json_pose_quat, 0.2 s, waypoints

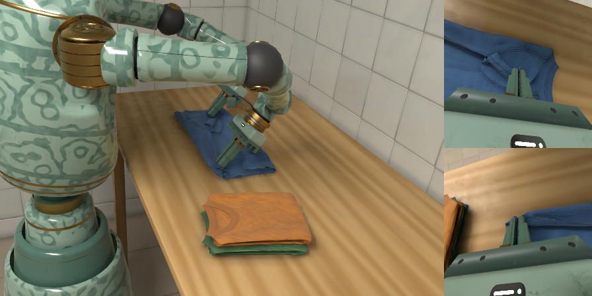R 404 -128 37, -63 0 -77, 0 100 0, 5. L 483 165 41, -65 -2 -76, -1 100 -1, 4. Base. Camera -13 -1089 632, 35 81 -47, 93 -36 7
{"right": {"position": [0.404, -0.128, 0.037], "rotation": [0.335, -0.002, -0.942, -0.002], "gripper": 0.005}, "left": {"position": [0.483, 0.165, 0.041], "rotation": [0.347, 0.003, -0.938, 0.009], "gripper": 0.004}, "base": [0.000, 0.000, 0.000]}

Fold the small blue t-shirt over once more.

{"right": {"position": [0.405, -0.131, 0.036], "gripper": 0.015}, "left": {"position": [0.485, 0.168, 0.040], "gripper": 0.015}}
